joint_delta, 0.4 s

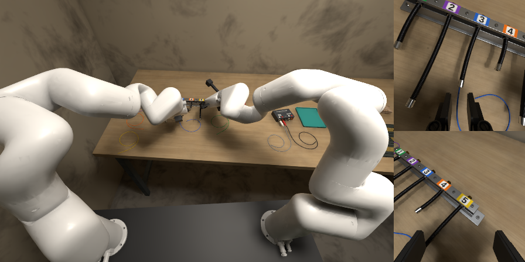R joints 165 -24 -140 125 23 -9 -41, 646 -103 81, 59 39 -71, 55 -83 0, 89. L joints 37 13 -8 124 -36 19 74, 571 64 66, 49 -2 -87, 20 -97 13, 22. Camera -26 -4 680, 62 -3 -78, -5 -100 0

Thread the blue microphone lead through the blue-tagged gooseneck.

L566476439542378479757500
